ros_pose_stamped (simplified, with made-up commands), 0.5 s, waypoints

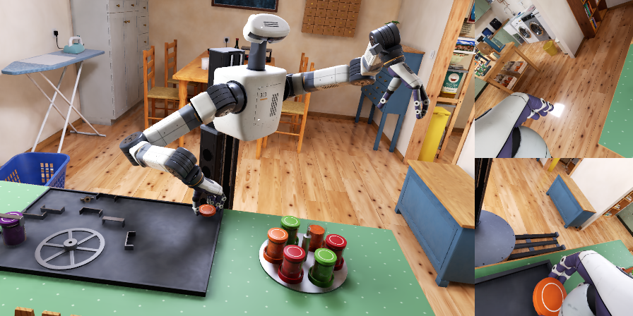R 243 -437 45, 0 0 -100, 25 97 0, 51, tips 15 14 124, 23 79 125, 6 80 125, -9 40 59, -21 40 53. L 629 -19 414, 0 0 -100, -100 0 0, 96, tips 15 12 123, 21 -106 124, 4 -106 125, -13 -107 122, -28 -104 102. Base. Camera 920 -1146 684, -57 71 -42, 75 65 9
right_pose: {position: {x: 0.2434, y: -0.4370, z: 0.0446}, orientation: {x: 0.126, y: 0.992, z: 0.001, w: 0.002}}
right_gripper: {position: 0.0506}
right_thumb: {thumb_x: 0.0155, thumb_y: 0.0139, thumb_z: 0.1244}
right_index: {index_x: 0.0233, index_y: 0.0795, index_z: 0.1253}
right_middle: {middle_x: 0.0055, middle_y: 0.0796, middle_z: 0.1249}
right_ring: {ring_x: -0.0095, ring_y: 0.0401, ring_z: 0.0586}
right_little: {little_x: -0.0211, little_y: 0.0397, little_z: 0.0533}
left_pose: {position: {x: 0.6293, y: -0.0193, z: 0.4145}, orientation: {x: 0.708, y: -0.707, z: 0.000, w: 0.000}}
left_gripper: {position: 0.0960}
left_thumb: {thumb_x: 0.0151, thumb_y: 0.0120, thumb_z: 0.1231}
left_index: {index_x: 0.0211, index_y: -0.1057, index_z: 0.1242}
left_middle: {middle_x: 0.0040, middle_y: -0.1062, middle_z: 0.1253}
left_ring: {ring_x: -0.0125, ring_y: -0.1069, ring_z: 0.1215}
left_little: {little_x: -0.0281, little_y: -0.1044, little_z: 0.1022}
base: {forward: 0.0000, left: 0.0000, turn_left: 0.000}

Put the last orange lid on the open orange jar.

right_pose: {position: {x: 0.3196, y: -0.4029, z: 0.1122}, orientation: {x: 0.248, y: 0.969, z: 0.001, w: 0.001}}
right_gripper: {position: 0.0360}
right_thumb: {thumb_x: 0.0168, thumb_y: 0.0361, thumb_z: 0.1204}
right_index: {index_x: 0.0223, index_y: 0.0695, index_z: 0.1243}
right_middle: {middle_x: 0.0065, middle_y: 0.0676, middle_z: 0.1229}
right_ring: {ring_x: -0.0105, ring_y: 0.0417, ring_z: 0.0568}
right_little: {little_x: -0.0212, little_y: 0.0409, little_z: 0.0517}
left_pose: {position: {x: 0.6293, y: -0.0190, z: 0.4145}, orientation: {x: 0.708, y: -0.707, z: 0.000, w: 0.000}}
base: {forward: 0.0001, left: 0.0000, turn_left: 0.000}
